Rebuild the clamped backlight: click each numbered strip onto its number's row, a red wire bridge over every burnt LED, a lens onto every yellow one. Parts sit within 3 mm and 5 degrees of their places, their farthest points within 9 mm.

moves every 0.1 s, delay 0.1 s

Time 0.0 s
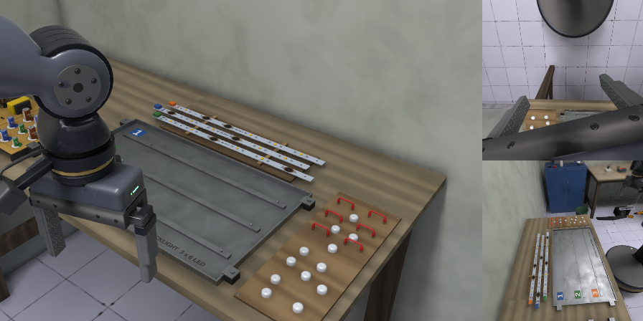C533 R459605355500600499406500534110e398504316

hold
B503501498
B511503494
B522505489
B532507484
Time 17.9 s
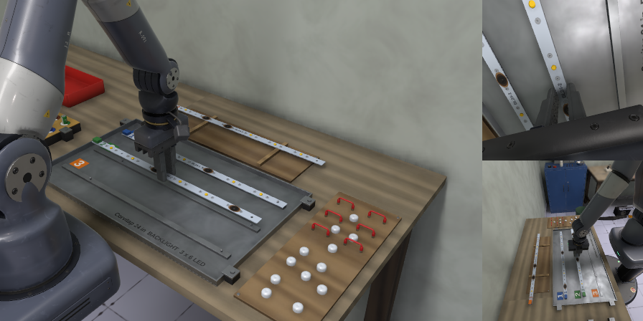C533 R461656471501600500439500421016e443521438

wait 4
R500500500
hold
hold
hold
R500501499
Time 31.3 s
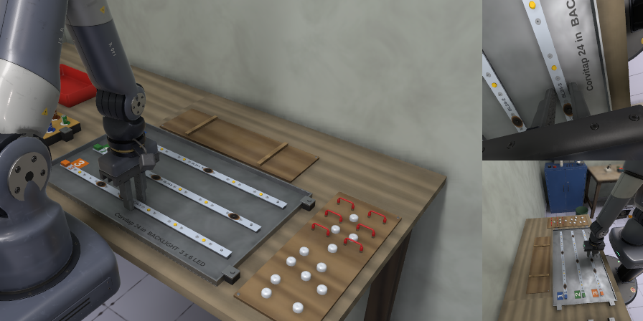C533 R447660453500600500439500421023e438518436

hold
hold
R501500500500500500477
hold
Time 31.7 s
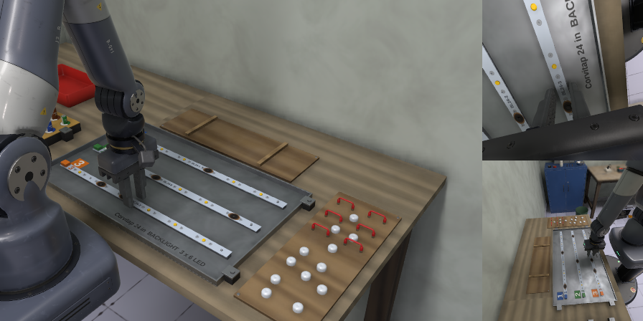C533 R447658453500600501439501421023e438517434

hold
R500499499
hold
hold
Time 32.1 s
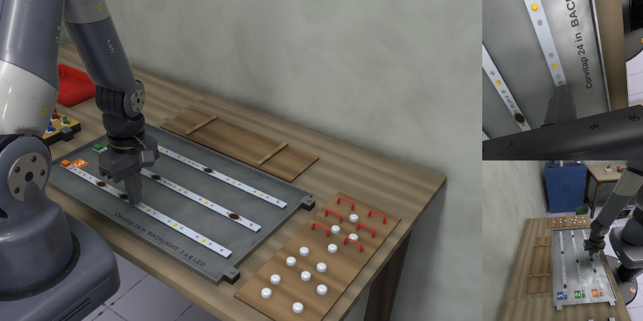C533 R447658453500600501439500421000e438517434

hold
R500502499
R500506499
R500508499
R500507500
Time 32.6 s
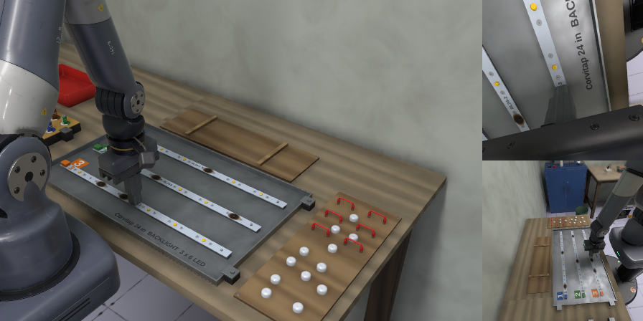C533 R447659453500600501439501421000e438518435

R500508500
R500510500
hold
hold
R500506500
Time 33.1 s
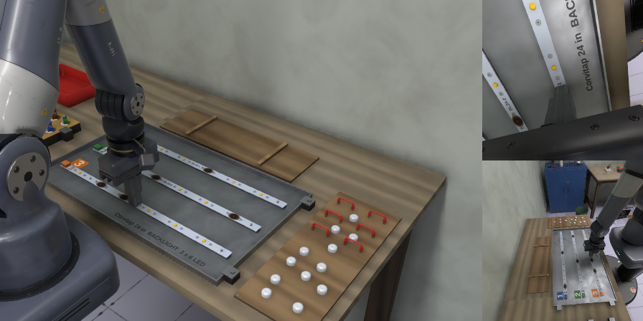C533 R447660453500600501439501421000e439518436

R501501500
R504490500
R511480500500500500513
R528480499
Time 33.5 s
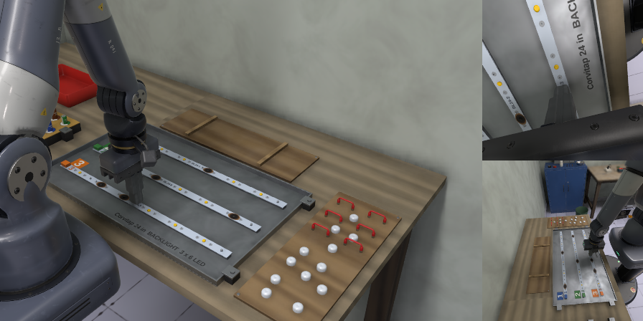C533 R448657453500600500439500421000e438517434

R544488499
R552495499
R554498499
R554499499
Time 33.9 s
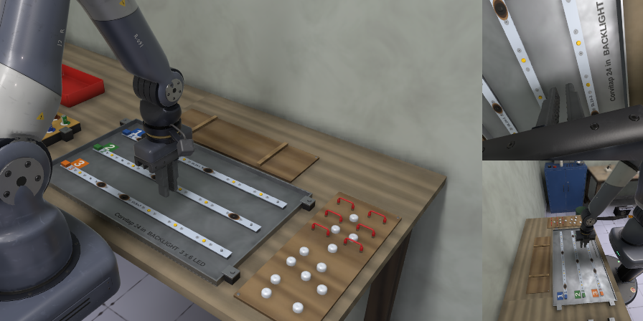C533 R464652453500600501439500421013e444515426

R553500499
R554500499
R554500498
R553500499
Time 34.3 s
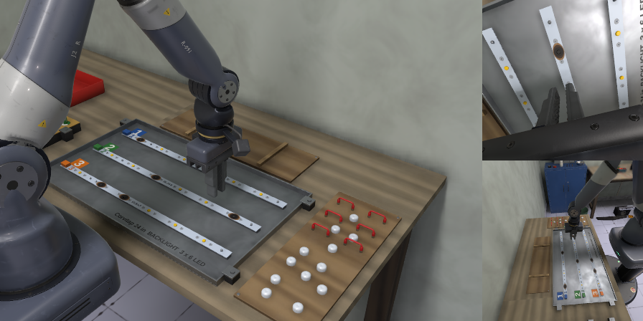C533 R491652452499600500439500421013e456519425

R553500499
R553499499
R553499499
R553500499
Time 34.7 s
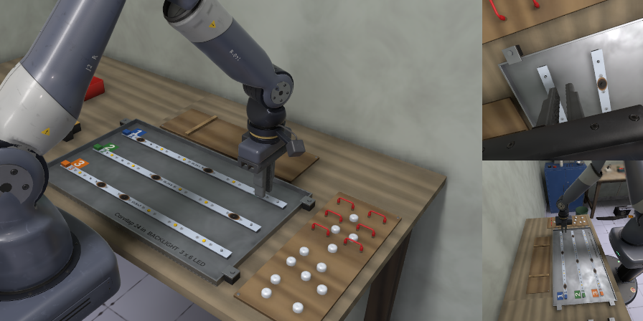C533 R511652451499600500439500421013e468526423

R553500499500500499500
R552499499
R552499499
R546500499
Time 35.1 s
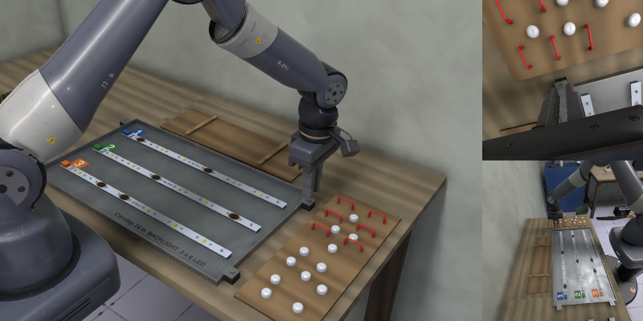C533 R538652451500600500439500421013e479536423

R537502499
R525504499
R514504499
R506502500
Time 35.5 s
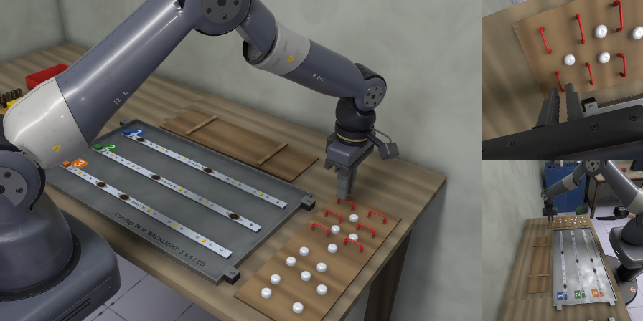C533 R552654450500600500439500421013e487546422

hold
hold
hold
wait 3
R498499499
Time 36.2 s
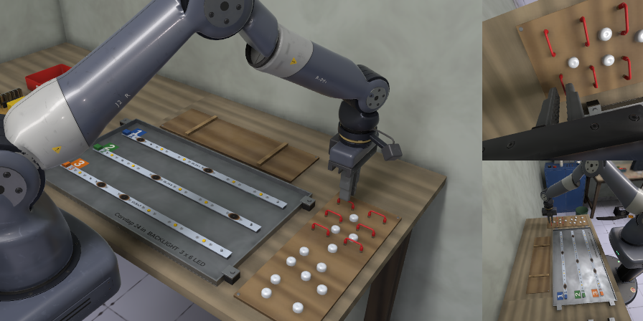C533 R553654451500600500439500421013e488547422

hold
R499499500
hold
R499500499
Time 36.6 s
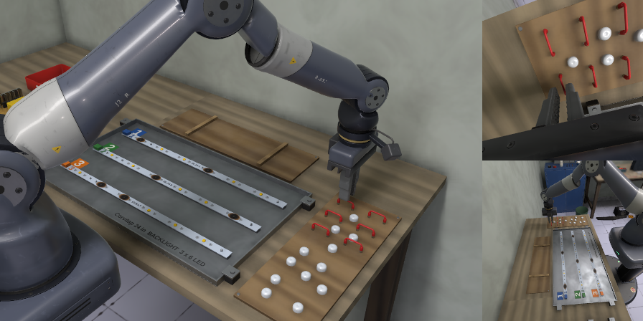C533 R553654451500600500439500421013e488547422

R499503498
R499506498
R500508499
R500508499
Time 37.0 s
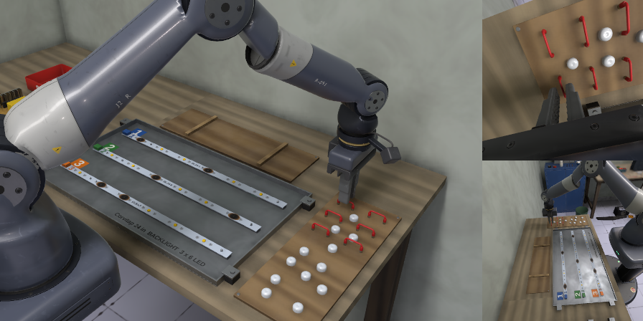C533 R553656450500600500439500421013e489548423

R499505499
R499502500
R499500500
hold
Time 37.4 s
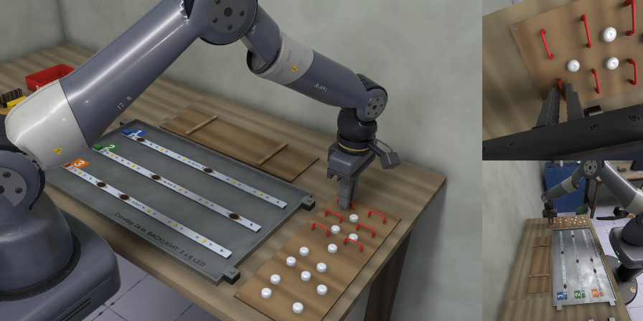C533 R553658450500600500439500421013e489549423

R499499499500500500487
hold
hold
hold
hold
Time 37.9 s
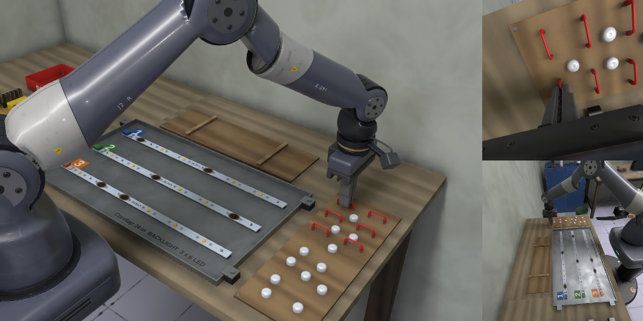C533 R553658450500600500439500421003e489549423

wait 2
R499495500
R498489500
R493483502
R485479506
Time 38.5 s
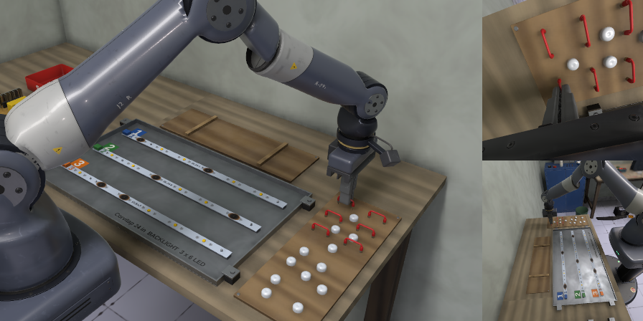C533 R553657450500600500439500421001e489548423

R471483512
R460491516
R454496519
R454498519
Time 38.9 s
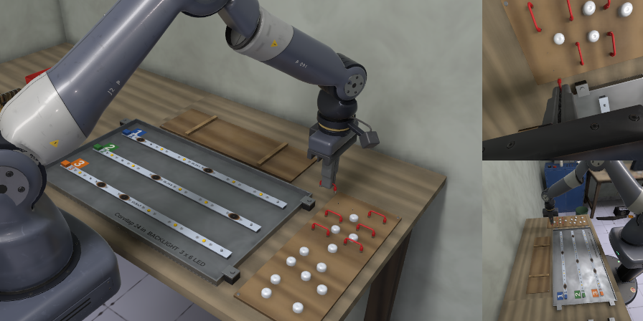C533 R541650455500600500439500421001e481539424

R454499520
R454499520
R454500519
R454500519
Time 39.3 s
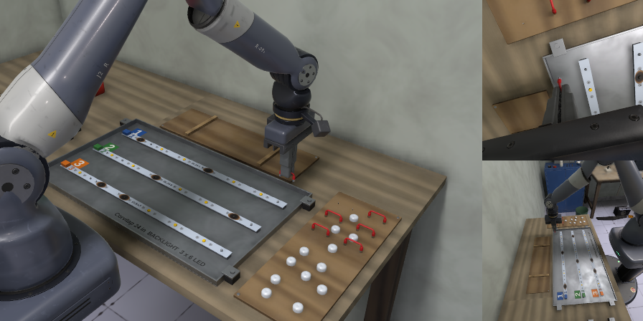C533 R521650465500600500439500421001e471532429

R454499519
R454499519
R454500519
R455501519
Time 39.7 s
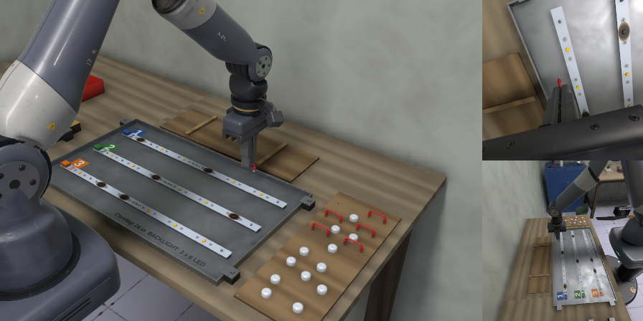C533 R502650473501600500439500421001e461527434

R461504517
R468508513
R480511508
R491510503
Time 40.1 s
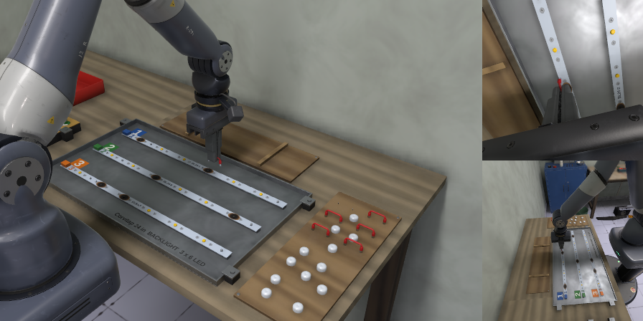C533 R484652481501600500439500421001e453526439

R497506500
hold
hold
hold
